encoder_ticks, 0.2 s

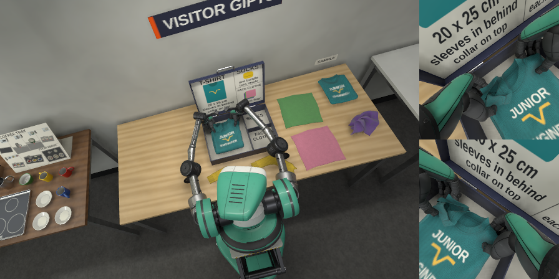R joints 101 14 -59 46 71 -88 25, 700 -88 848, -42 19 -89, 90 14 -40, 20, tips 15 32 124, 21 67 125, 4 66 125, -12 61 122, -28 63 109. L joints 102 10 -59 43 70 -88 25, 699 53 850, -42 -17 -89, -90 16 40, 26, tips 15 -26 124, 21 -68 126, 4 -68 125, -13 -68 121, -28 -70 109. Torso joints 110. Base. Camera -159 42 2270, 48 4 -87, -21 -96 -16
3196,2211,1382,2567,2851,1043,2333,20,15,32,124,21,67,125,4,66,125,-12,61,122,-28,63,109,3210,2156,1372,2533,2840,1052,2338,26,15,-26,124,21,-68,126,4,-68,125,-13,-68,121,-28,-70,109,110,0,0,2048

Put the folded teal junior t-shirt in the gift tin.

3188,2226,1383,2602,2842,1059,2345,19,15,32,124,21,66,125,4,66,125,-12,61,122,-28,63,109,3204,2168,1373,2559,2833,1066,2346,26,15,-27,124,21,-68,125,4,-68,126,-13,-68,122,-28,-70,109,110,0,0,2048
